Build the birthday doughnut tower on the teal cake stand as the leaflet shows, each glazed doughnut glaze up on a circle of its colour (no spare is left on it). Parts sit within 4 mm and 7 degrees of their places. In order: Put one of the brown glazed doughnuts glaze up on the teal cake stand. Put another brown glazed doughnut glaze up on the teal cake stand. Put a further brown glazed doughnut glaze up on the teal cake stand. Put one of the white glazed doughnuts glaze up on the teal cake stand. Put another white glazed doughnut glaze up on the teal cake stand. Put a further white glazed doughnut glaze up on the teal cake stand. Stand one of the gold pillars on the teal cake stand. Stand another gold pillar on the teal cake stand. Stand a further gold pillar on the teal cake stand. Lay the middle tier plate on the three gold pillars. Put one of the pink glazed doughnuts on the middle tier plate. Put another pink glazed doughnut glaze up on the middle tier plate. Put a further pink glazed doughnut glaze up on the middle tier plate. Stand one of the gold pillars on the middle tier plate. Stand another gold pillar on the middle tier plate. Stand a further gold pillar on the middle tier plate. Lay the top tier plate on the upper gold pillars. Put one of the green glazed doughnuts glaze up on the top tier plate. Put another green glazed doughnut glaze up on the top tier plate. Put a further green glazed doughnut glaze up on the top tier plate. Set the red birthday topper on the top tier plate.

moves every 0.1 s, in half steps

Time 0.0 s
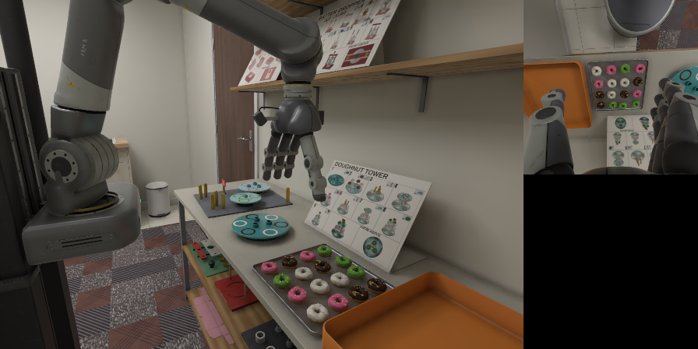C514 R522539400500600500459500591152t500408676i530590678m500590678r470590678e427436405

R499502502
Ri500503499r500503499
R499502504i500513494r500513494
Ri500520490r500520490
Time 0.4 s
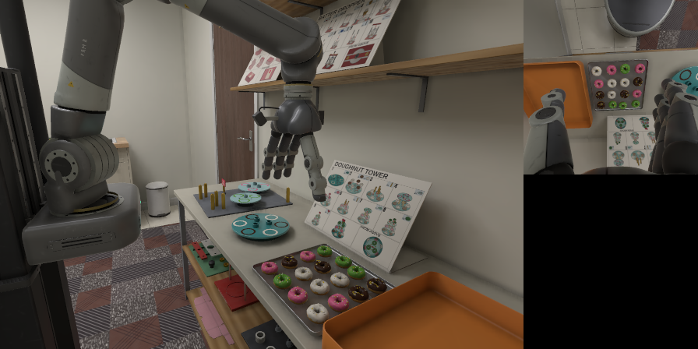C514 R522539400500600500459500591152t500408676i530597675m500590678r470597675e426436405

Ri500528483r500528483
Ri500522485r500522485
Ri500512491r500512491
Ri500506495r500506495
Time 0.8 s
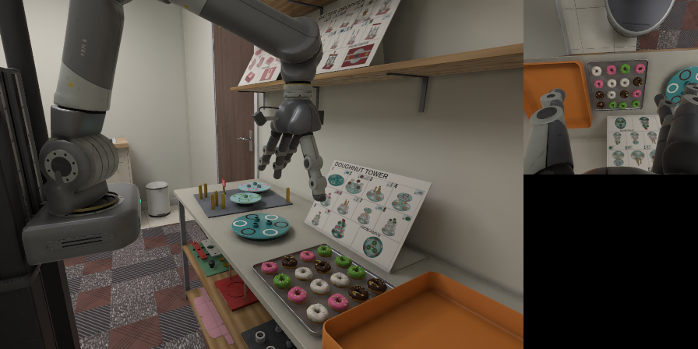C514 R522539400500600500459500591152t500407676i530622659m500590678r470622659e426436405

Ri500503497r500503497
hold
Ri500503498r500503498 B500500502
Ri500504496r500504496 B500500508
Ri500503497r500503497 B500500515
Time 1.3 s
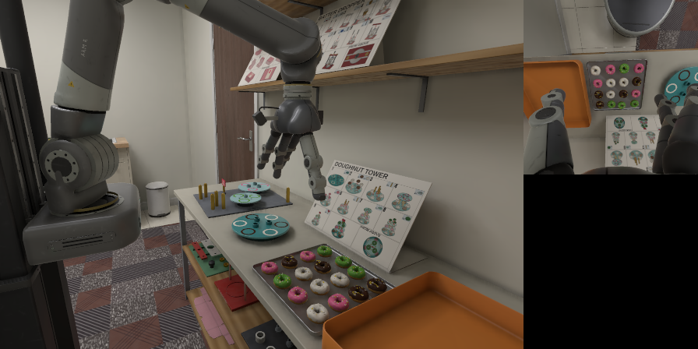C514 R522539402500600501457500590152t500407676i530624657m500590678r470624657e426436405

B500500523
B500500531
B500500538
R498502506 B500500544
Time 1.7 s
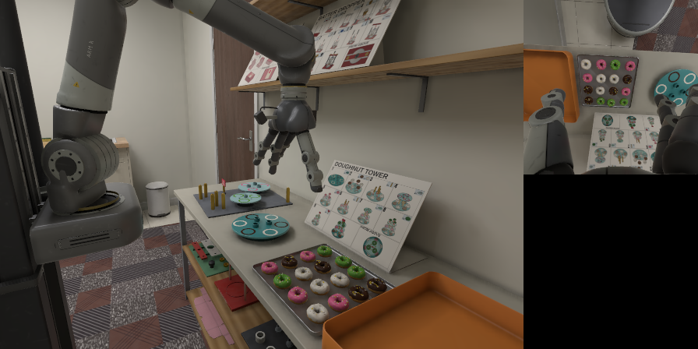C514 R521539416500600501449500586152t500407676i530625656m500590678r470625656e426436409

B500500550
B500500556
B500500561
B500500566
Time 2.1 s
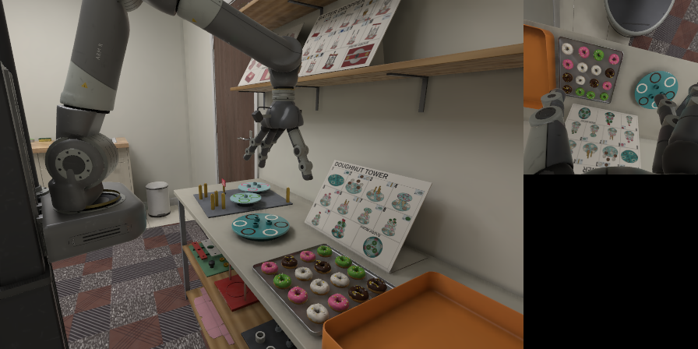C514 R516539439500600500434500575152t500407676i530625656m500590678r470625656e423436415

B500500571
B500500575
B500500577
R498502503 B500500579
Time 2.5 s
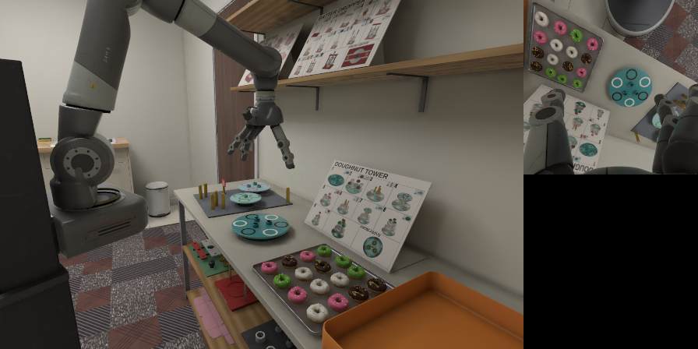C514 R503539468500600500419500558152t500407676i530625656m500590678r470625656e419436423

R496502505 B500500581
B500500582
B500500582
B500500582
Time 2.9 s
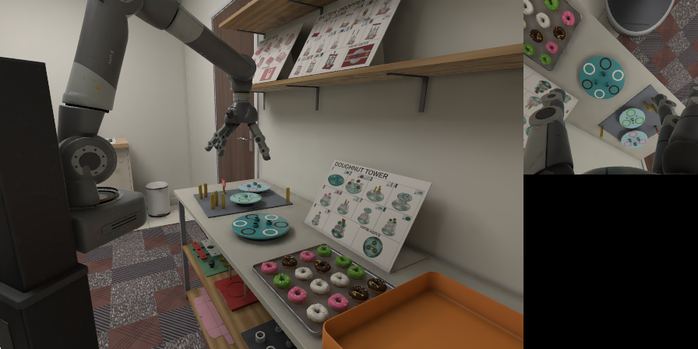C514 R485539492500600500408500539152t500407676i530625656m500590678r470625656e411436431

B500500581
B500500579
B500500576
B501500577
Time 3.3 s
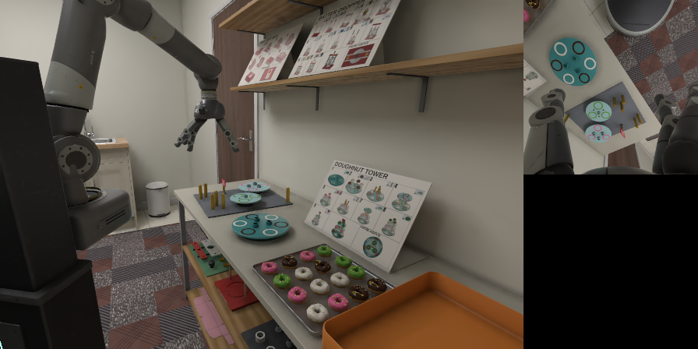C514 R450536513502600501401501512152t500407676i530625656m500590678r470625656e405437437

R540526523498500503500 B501500570
B501500564
B500499559
R482496504 B499500554
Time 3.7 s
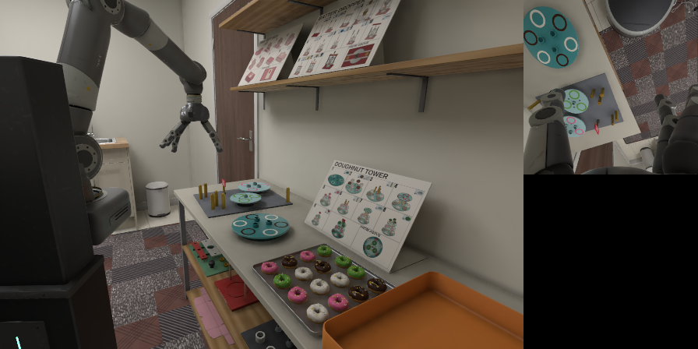C514 R435539525499600500400499495152t500407676i530625656m500590678r470625656e398438444

B499500548
B500499540
B500499533
B500499527
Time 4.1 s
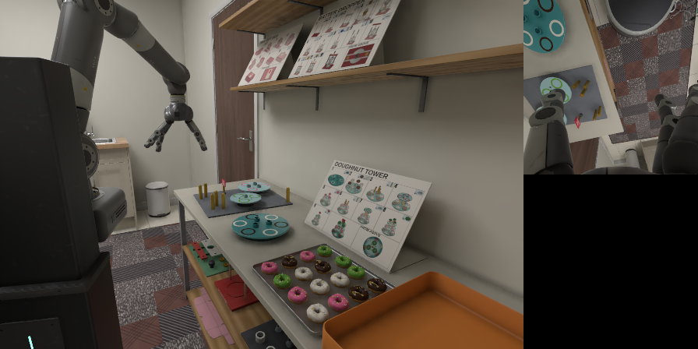C514 R416539531500600500402500481152t500407676i530625656m500590678r470625656e392438445

R500502503 B500499520
B500499512
R503502502 B501499504
R500502503 B508500499
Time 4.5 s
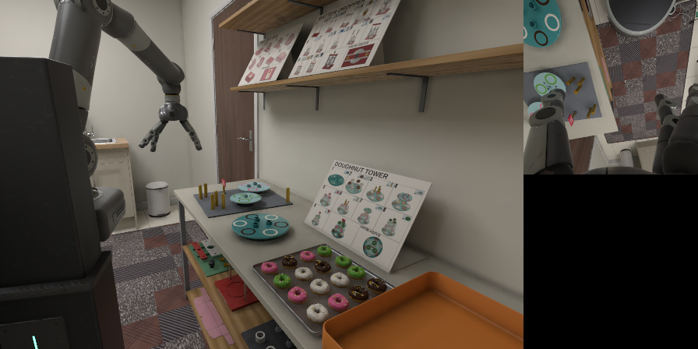C514 R412539532500600501402500478152t500407676i530625656m500590678r470625656e390438445

B519499498
B532500500
B543500505
B551500504
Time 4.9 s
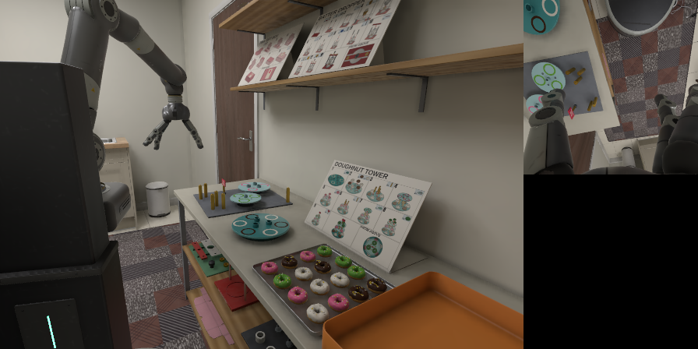C514 R410539547500600501402500479152t500407676i530625656m500590678r470625656e388438458

B556500503
B560500503
B562500502
B560500502
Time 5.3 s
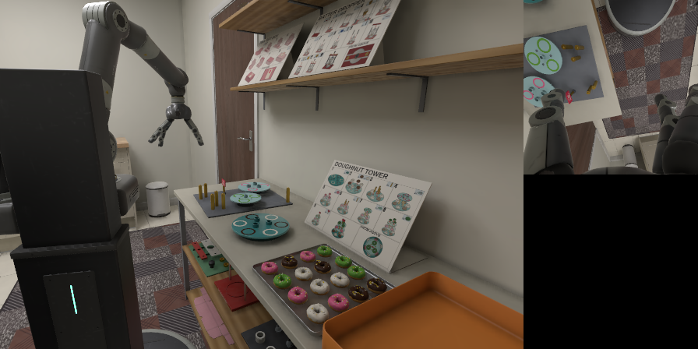C514 R406539569500600500402500479152t500407676i530625656m500590678r470625656e383438483

B555501503
B546501502
B536501500
B524500499
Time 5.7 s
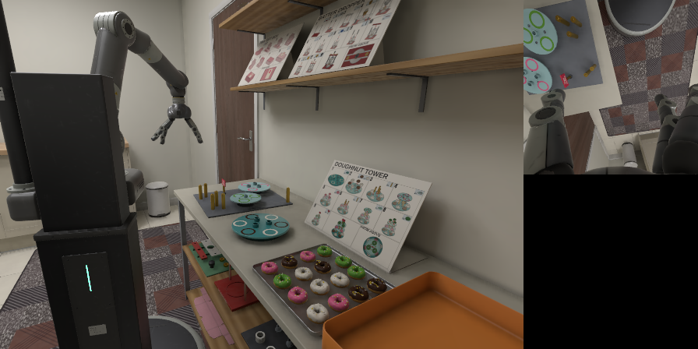C514 R399539593500600500402500478152t500407676i530625656m500590678r470625656e378438503

B512500497
B503500495
B499500489
B499500481
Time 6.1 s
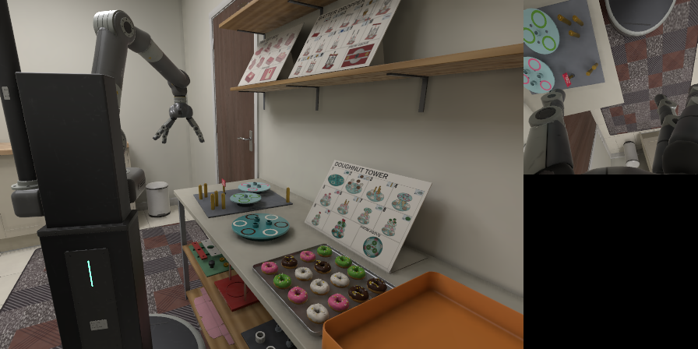C514 R401538592500600501402500480152t500407676i530625656m500590678r470625656e377437503

B499500473
B499500466
R496500499 B499500459
B500500452
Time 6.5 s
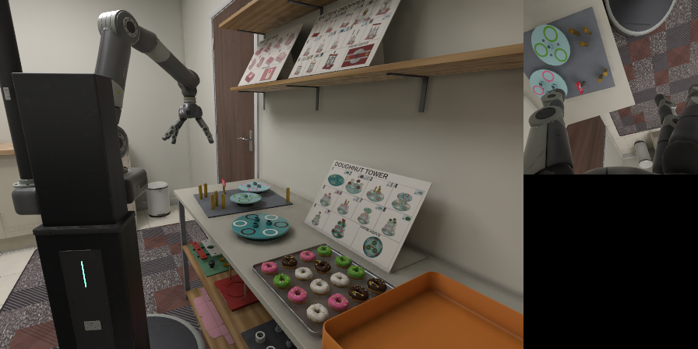C514 R417539588500600500400500491152t500407676i530625656m500590678r470625656e382437502

B500500446
R500504500 B500500440
B500500435
B500500431
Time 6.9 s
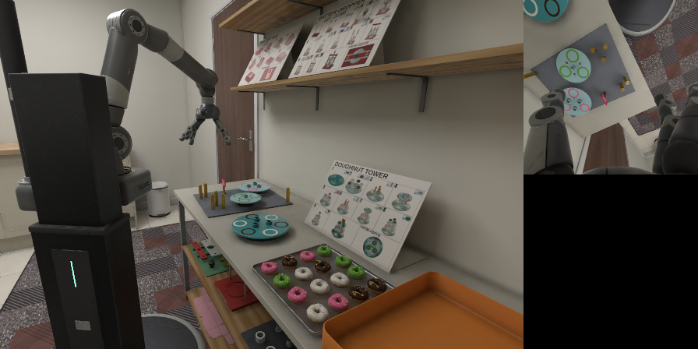C514 R441539578500600500401500510152t500407676i530625656m500590678r470625656e389437500

R500502500 B500500427
B499500423
R500502500500502500500 B499500421
R500502500 B500500420
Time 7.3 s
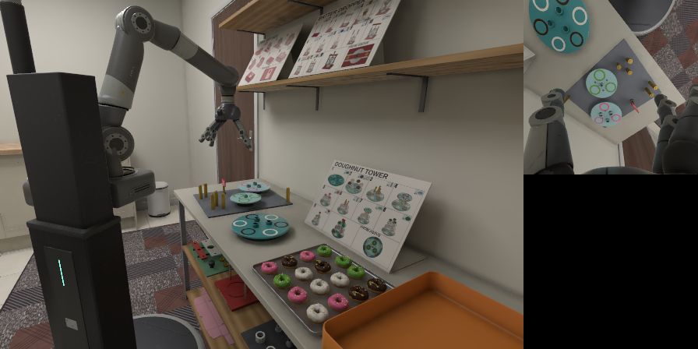C514 R467539557500600500406500535152t500407676i530625656m500590678r470625656e398437495

B501500421
B501500420
B500500419
B499500420
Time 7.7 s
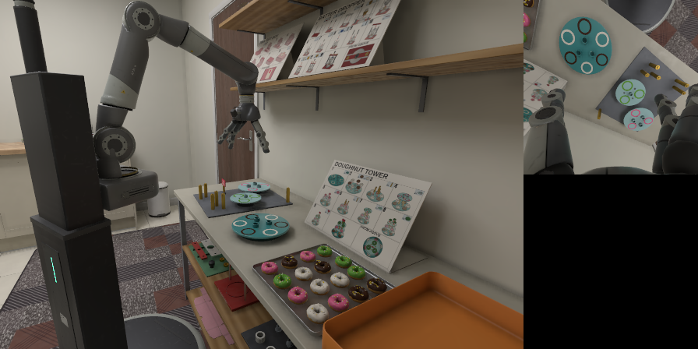C514 R486539535500600501416500554152t500407676i530625656m500590678r470625656e406437488

B499500422
B500500425
B500500430
B500500434
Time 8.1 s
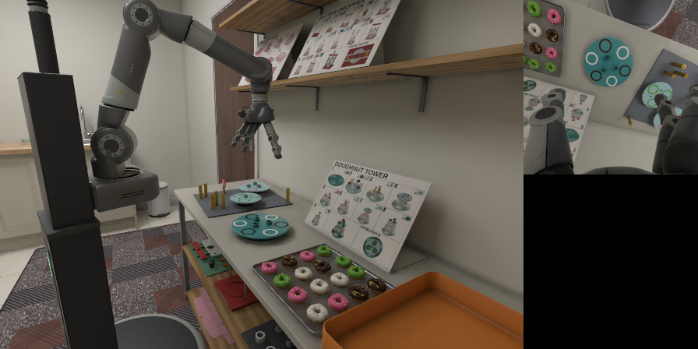C514 R501539505500600500432500573152t500407676i530625656m500590678r470625656e412437480

B499500439
B499500445
B500500452
R501502496 B500500459
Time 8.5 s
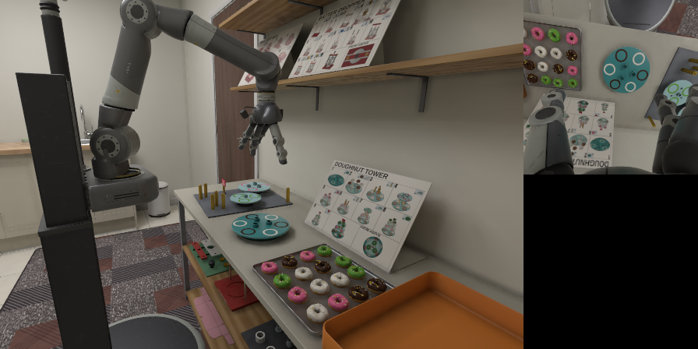C514 R507539483500600500445500583152t500407676i530625656m500590678r470625656e414437472

B500500466
B500500473
B500500481
R499504502500498500500 B500500489
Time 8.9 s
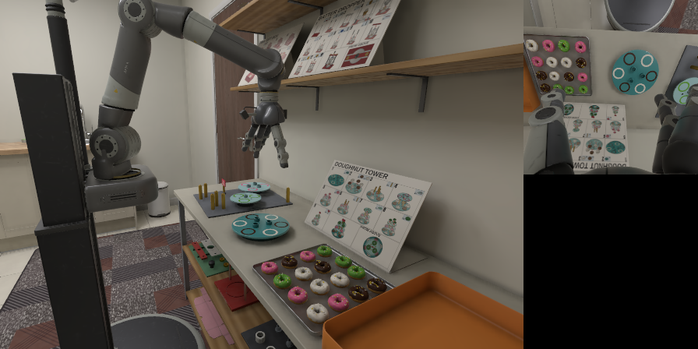C514 R508539473500600500451500587152t500407676i530625656m500590678r470625656e415437469

hold
R500502503
hold
R500502500
hold
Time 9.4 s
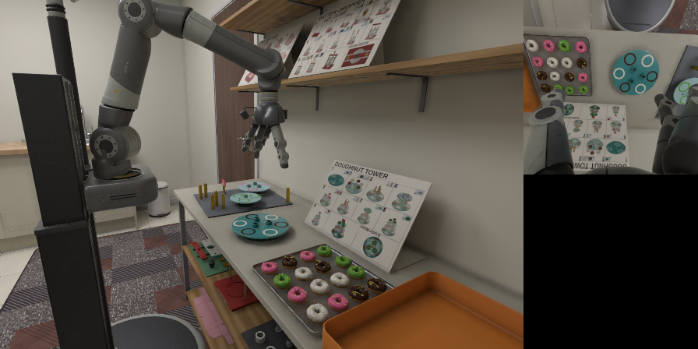C514 R508539473500600500451500587152t500407676i530625656m500590678r470625656e415437468

hold
hold
R508512493t500502500m500499500
R519526485500504500500t500510500m500490500
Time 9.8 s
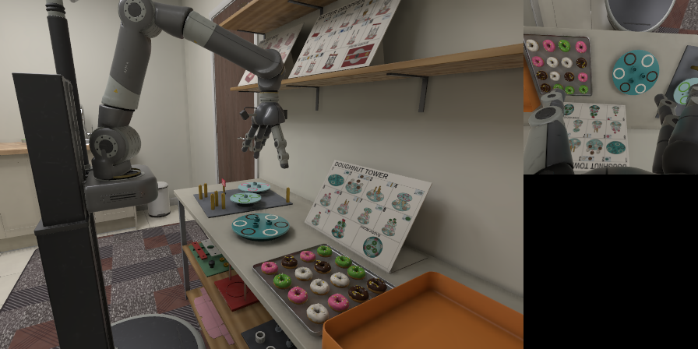C514 R508539473500600500451500587152t500407676i530625656m500590678r470625656e416437468

R535544471500512500500t500512500m500488500
R547558463500518500500t500511499m500489499
R551570456500524500500t500509499m500490499
R555574454498530499500t500507500m500489500
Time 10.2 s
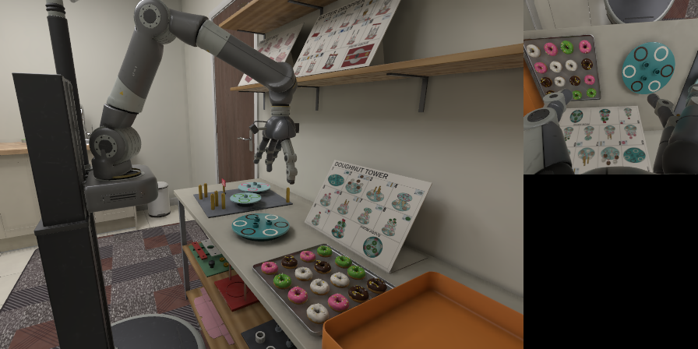C514 R518552465499600500463499593131t500421676i530625656m500575678r470625656e429442467

R557574453500530497500t500506500m500488500
R557574453500530497500t500506500m500487500
R555576452500530497500t500507500m500488500
R555578454500530497500t500508499m500488500
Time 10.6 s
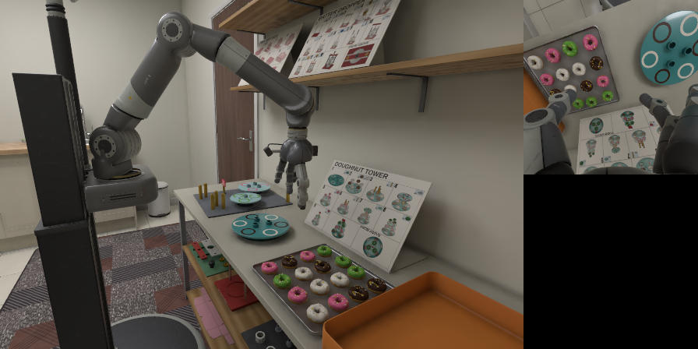C514 R530568455499600500485500599108t500429676i530625656m500560678r470625656e445452465

R555578454500530497500t500508499m500488500
R554578456500530497500t500509500m500488500
R554578453500530497500t500509500m500489500
R551578456500530497500t500510500m500495500
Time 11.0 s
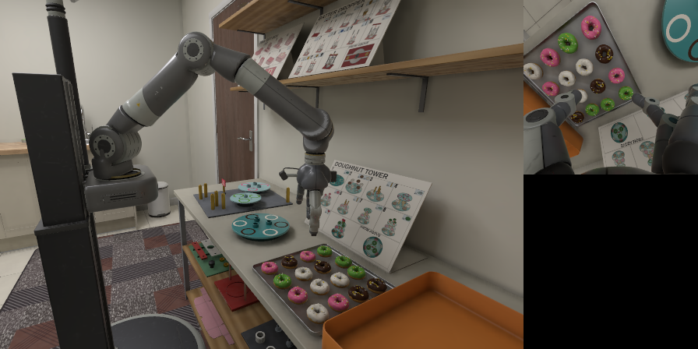C514 R542585445499600500508500600085t500438676i530625656m500546678r470625656e459466461

R548576461500526497500t500510500m500496500
R541572466500522497500t500510500
R527556475498514499500t500510500
R514538488t500501500i500499501m500497500r500499501
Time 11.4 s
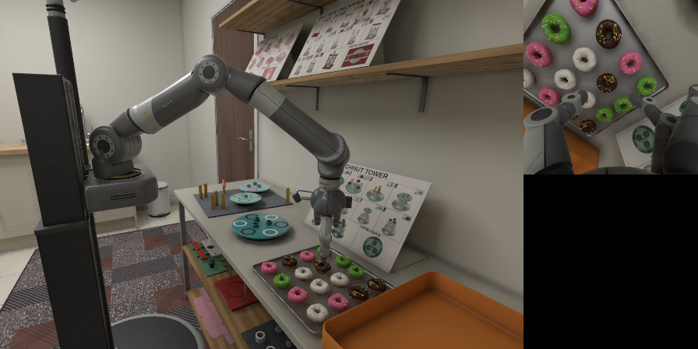C514 R551600437499600500525501597071t500449676i530625656m500543678r470625656e469481458

R507518498500502497500t500501500i500494505m500494500r500494505
Rt500505500i500500501m500500501r500500501
Rt500504500i500499501m500497500r500499501
Rt500503500i500503498m500503500r500503498
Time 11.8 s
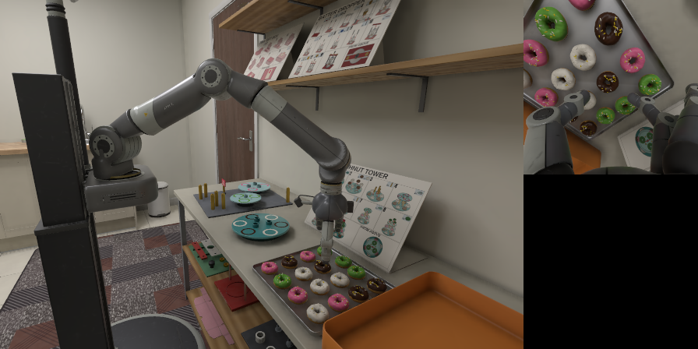C514 R552602437500600500526500597066t500451676i530622659m500540679r470622659e470482458

R497504500t500503500
R494516498
R488528496501498498500
R490540497
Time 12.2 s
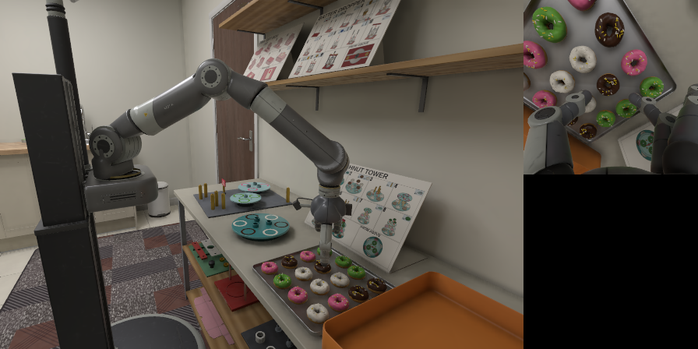C514 R550605437500600500525500597064t500455676i530625657m500542678r470625657e470482457

R495546496
R498544499
R500538500
R500526500500500500500
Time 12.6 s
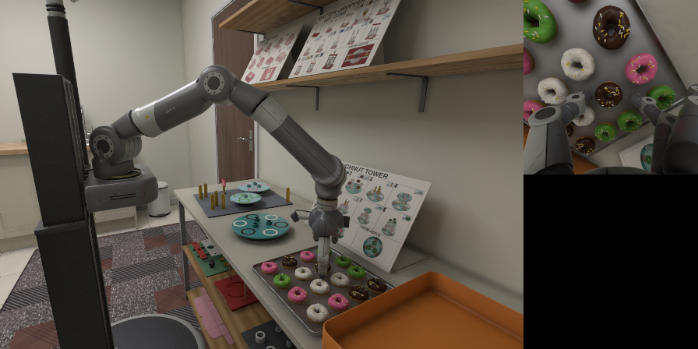C514 R550614436500600500525500597064t500455676i530625657m500542678r470625657e473487456

R500520500
R497522500
R499528502
hold
